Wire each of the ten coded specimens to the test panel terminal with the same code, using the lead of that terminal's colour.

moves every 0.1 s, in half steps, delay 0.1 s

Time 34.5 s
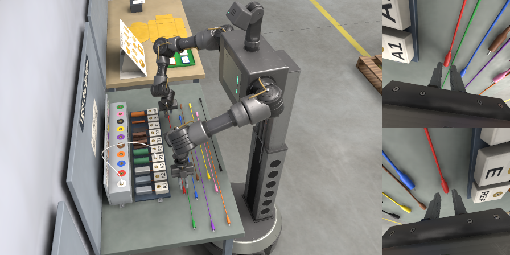C543 R457863680493590543401500484026e459755690 L483862532505596471598500518018e486754509

R502522501500498500474 L502522499500500500482e514526495
R500512500
L500504500
hold
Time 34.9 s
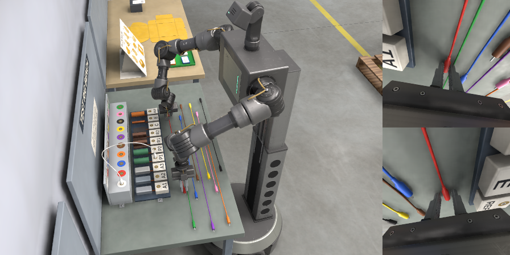C543 R457868680492590543402500482019e459758689 L484867532505596471598500518012e488758509

hold
hold
R499496498 L500502500
R500472492498500499500 L499490504502498501500
R501442480496502499500 L498474508506496502500
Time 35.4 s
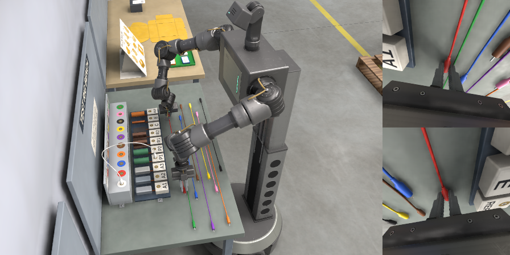C543 R457868680492590543402500482012e459758689 L484867532505596471598500518012e488758509

R498412462486508498500 L499454512515492504500
R496396447474516495500 L500442515526486505500
R491390433466520495500 L500438515533482507500
R488396422462524496500e504424547 L498436514539480510500
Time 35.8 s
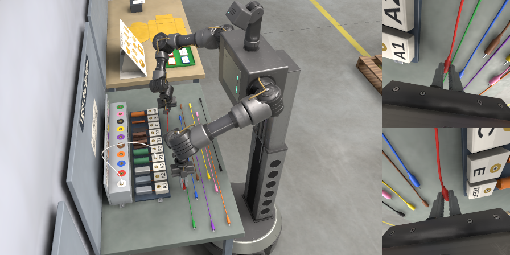C543 R456852673495594535401500487012e458747695 L483859534504598481597500523012e487753501

R485406415459524497500 L499438512540478513500
R483418410459524499500 L499440512538478514500
R481430408460524502500 L499444510538478514500
R479436407460524504500 L497446510537480516500
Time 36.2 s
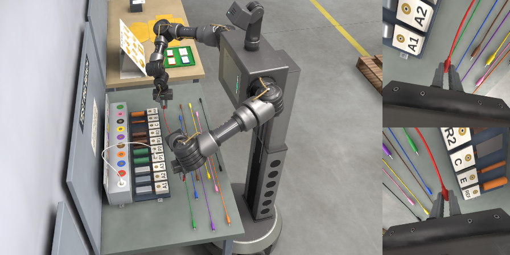C543 R453833657500600508400500504012e459734703 L483846537497600507593500537012e495746480

R477444409459524506500 L496448507537480518500
R477448407459524508500 L496450507536480520500
R475454408461524508500 L495450505536478520500
R475458406460524510500e506504508 L493450504536478522500
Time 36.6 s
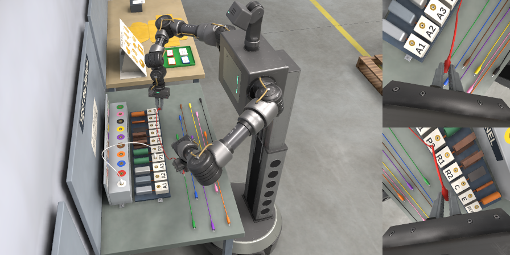C543 R449821638495598481402500521012e461731708 L482835539482594530586500551012e509745462

R472462405461526512500 L487450501533478523500
R472466405463526515500 L484452498531478525500
R470468403462526517500 L479454492531478525500
R469472400462526517500 L472460490530478527500
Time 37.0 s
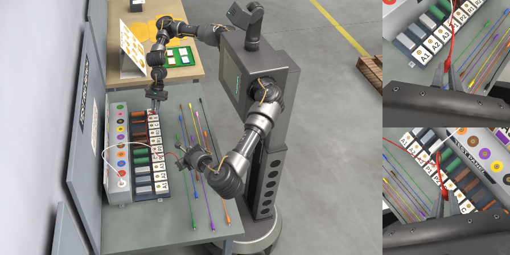C543 R443813619482589458408500538012e462733707 L480825539462580546577500564012e526748450

R465474399464526519500 L462470486530476529500
R462478396466526520500 L453484483527476530500e560542493
R459482392467526522500 L447500482525476530500
R453484388469528525500e490578431 L445514483525476531500
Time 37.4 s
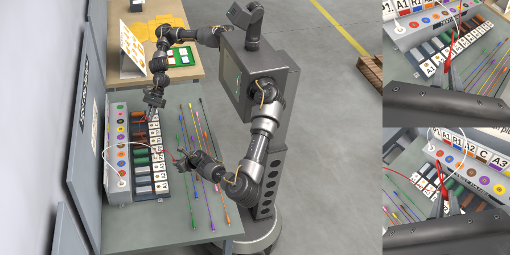C543 R436807598463573442416500554012e460743701 L473819537440561552566500575012e541755446

R451490383470528525500e494590415 L446530485522474533500
R445496380473528524500e499594396 L449540488518472532500
R443506381480528521500e500586378 L454548494514474525500
R440516384487528517500 L459554497510474517500
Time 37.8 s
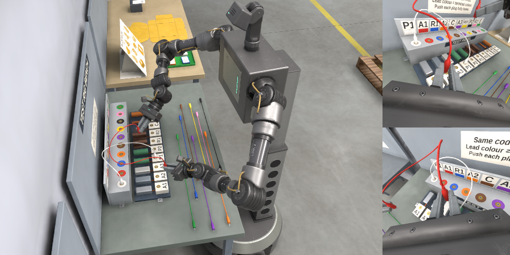C543 R426805575442552438428501569012e458759684 L462823533421538548552500586012e547769451

R436534390495526509500 L465558501506476510500
R435550396499524504500 L472562505501478504500
R442572414499518502500 L478564504500480500500
R455590438502512501500 L484562506500482500500
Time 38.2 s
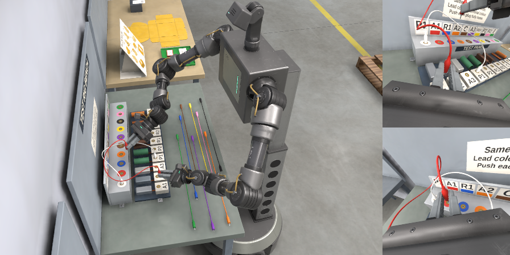C543 R413811552427544447441500581012e458770657 L454835532411529535536500593012e546783463

R471596463502506501500 L490554506500486500500
R486586482 L494544507500492500500
R495570495 L497532503
R501548498 L499522502
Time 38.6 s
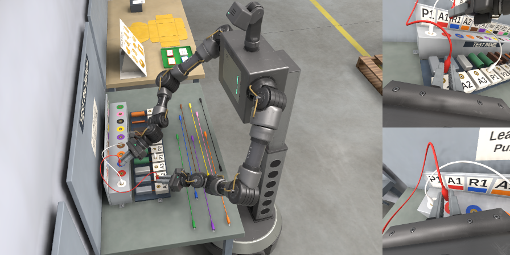C543 R406828543424544452446500584012e464777640 L452846533408529526527500596012e546792472

R502526501 L500512500
R502510499
hold
hold
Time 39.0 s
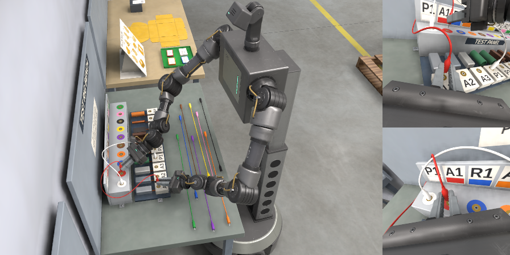C543 R406834542424544452446500584012e467779637 L451849533408529526527500596012e546793474

R499500502
hold
L500500500500498500500
hold
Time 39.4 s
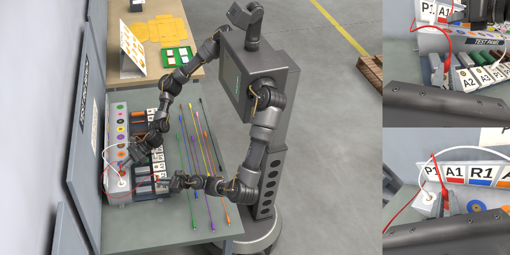C543 R406834543424544452446500584012e466779637 L451849533408529526527500596012e546793474

hold
R498506501498500501500 L504506501
R497512503497500503500 L506514502
R498516501 L504516501
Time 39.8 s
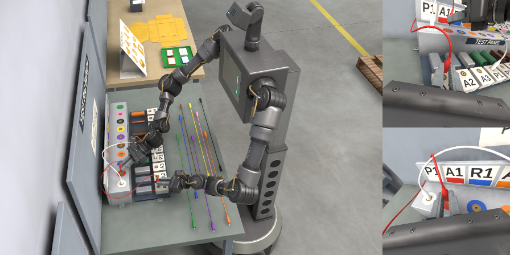C543 R405835543424544451446500584012e467779637 L452849533408529525526500597012e546793474

R500516500 L500516500
R500518500 L500518500
R500522500 L500522500498498499500
R500530500503500497500 L499530502497500495500
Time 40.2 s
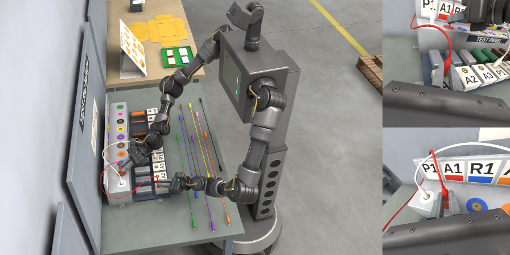C543 R405838543424542451446500584012e468781635 L452853533407529525526500597012e546795476

R500538500504500493500 L499540502496500491500e488504513
R498540499505500491500 L499542502497500489500
R498540499506500491500 L498544501497500487500
L498540501
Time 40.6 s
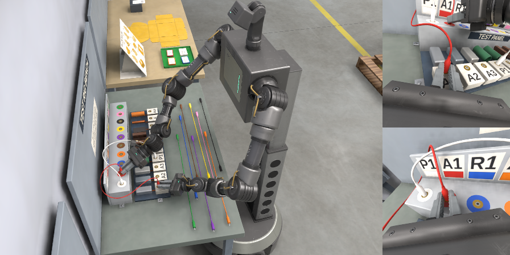C543 R405841543424543451446500584012e470782632 L452855533407529524525501597012e545796479

L499538502
R500526500504498493500 L499528502499502489500
R500514500503498497500 L499516502498502491500
R500506500501498498500 L499508502499502496500
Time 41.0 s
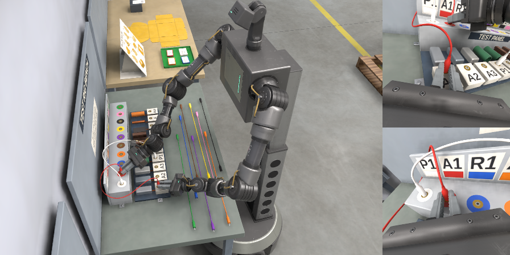C543 R405841543424543451446500584012e470782632 L452855533407528523525500597012e545796479

R502500501500498500500 L499500502
R502498501 L501498502499502498500
R502496501500500500500 L501496502
hold
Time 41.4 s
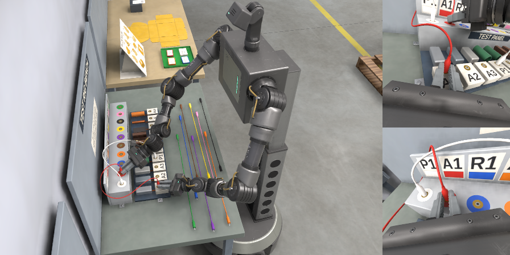C543 R405841543424542451446500584012e470782634 L452855533407529524525500597012e546796478

hold
R502496501500500500514 L501496502502500501514
R503494503 L504494501
R517482513 L520484495501502496500
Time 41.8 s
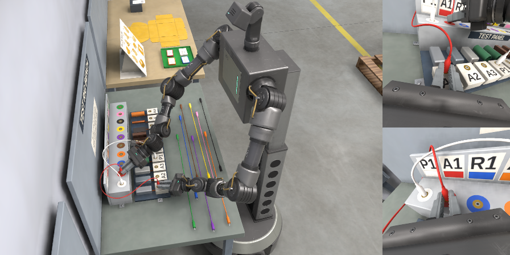C543 R405841543424543451446500584012e470782634 L452855533408530524525500597012e546796478

R535468524500496500500 L540472488498506491500
R546458535505488495500 L553458479493512481500
R546452537509480488500 L552450475491518473500
R543452541515474481500 L548448467488522466500
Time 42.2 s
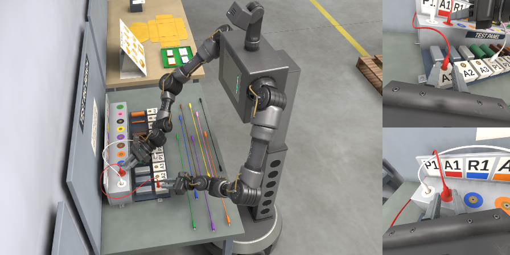C543 R411835547426544449443500582026e466780643 L458850531411536527529500596026e549790469

R542458544519470476500 L545452464487524465500
R543466549523470475500 L542458458485524465500
R540476550525470476500 L539468455484524467500
R537484554527470478500 L533474447482524468500
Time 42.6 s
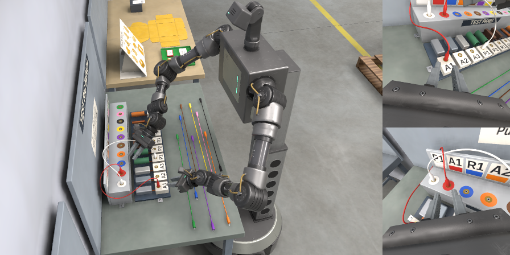C543 R420827555444560443429500570026e459771660 L468840524427558536544500590026e549770451

R533494554527470478500 L530482444482524468500e479412463
R531502556529472479500 L526488443480522468500
R525504554530474479500 L523492444479520470500
R524506550529474483500 L518498447478520473500
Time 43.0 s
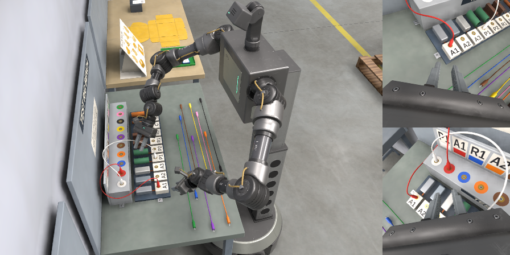C543 R427824566465577446416499554026e454761666 L474836513447576537557500582026e546753443

R521506545527476484500 L515500452481518476500
R515508537524482488500 L510500461485514479500
R509506529519486493500 L506500469488510484500
R506506516510492494500 L503502482492506492500
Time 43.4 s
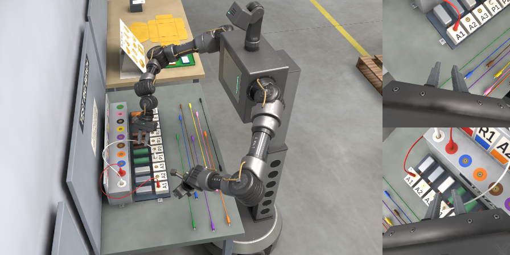C543 R431825575481588457408500540026e451753665 L478835504464588532567500574026e541745442

R502502507
hold
hold
B499500499
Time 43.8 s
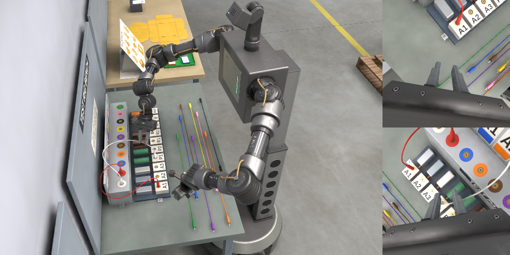C543 R431826577485591460407500537026e450752665 L478835502469590530569500572026e539743442

B491500495
B476500487
B460501478
R513494507 B449501472
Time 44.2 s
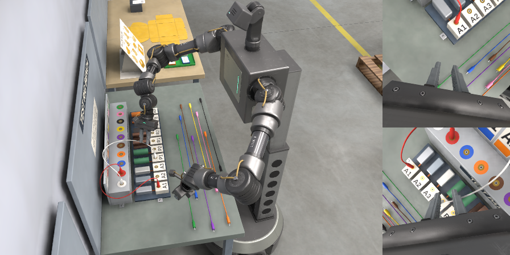C543 R434827579485591461408501538026e455752667 L479836503469590531570499572026e541743444

B444502470
R511494504500500502500 B448501473
B458501478
R489506494 B473500487
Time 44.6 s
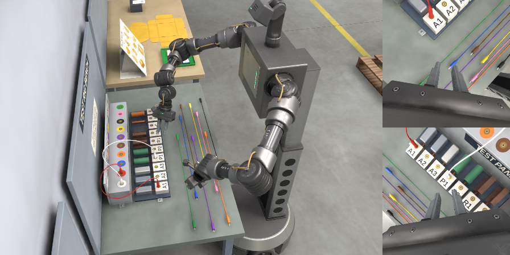C543 R456825597480590462411500546026e482752682 L495834517471590533576501566026e549743451

R487508494 L487508494
hold
hold
hold
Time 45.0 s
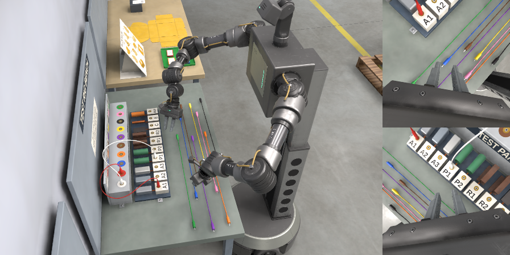C543 R462826600480591463412500548026e491752685 L499835520472590533577500564026e553743454

hold
hold
hold
hold
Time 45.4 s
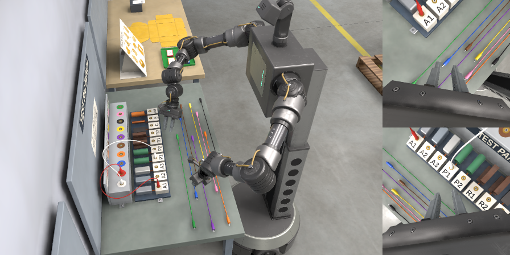C543 R462826601480591463412500548026e490752685 L499835520472590533577500564026e553743454

hold
hold
R510504516509492495500 L504500484491506495500
R518510531520482491500 L505502464482514487500
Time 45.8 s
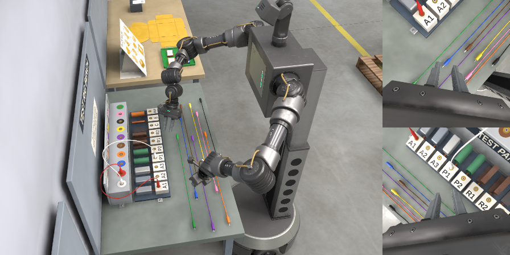C543 R461826600480591463412500548026e490752685 L498835520472590533577500564026e553743454

R520516543528476488500 L501506450474520482500
R519522549534472489500 L498510441471522480500
R521526554536470489500 L499512437469522479500
R521528554538470489500e485472453 L499512435467522479500
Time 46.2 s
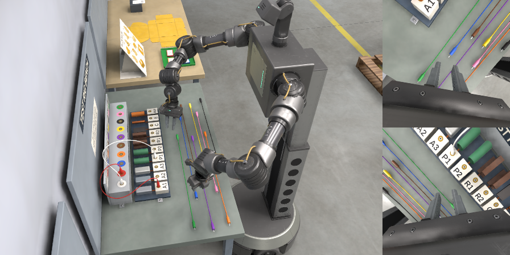C543 R465829608491597477406500534026e488748681 L499837511485597521584501554026e546740456

R522532556538470491500e482464443 L497514435464524481500
R519534553537472493500e485462439 L495518437464524483500
R515542551539472496500e490474428 L491524436462524484500
R513548548539472498500e497492425 L489530438462524486500
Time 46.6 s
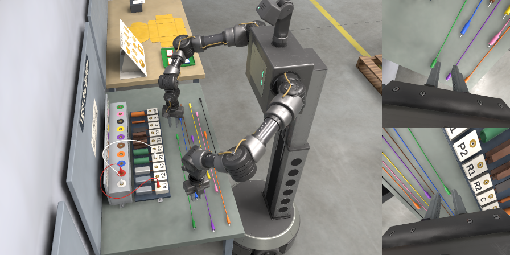C543 R469836619500600502401500513026e485741670 L498840498500600499592500539026e536737463

R511556546538472500500e505518422 L487538439461524488500
R510560540538472502500e514534419 L486546445463522491500
R508562527532476503500e520546420 L489552462469520493500
R506558515526482504500e525550427 L491554477473516494500
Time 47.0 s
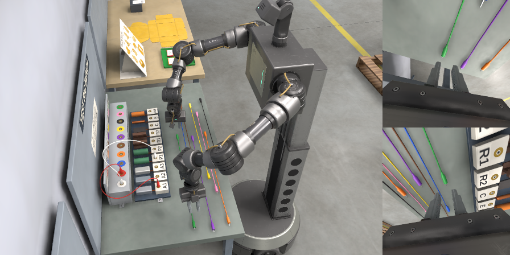C543 R472847629498596528400500493026e486744655 L496847485507596473597500524026e526741474

R503548507520490503500e527546441 L495548489478512497500
R504536503514496502500 L496536497484508498500
R502518502508500501500 L500518500
R502506500 L502506502498502502500
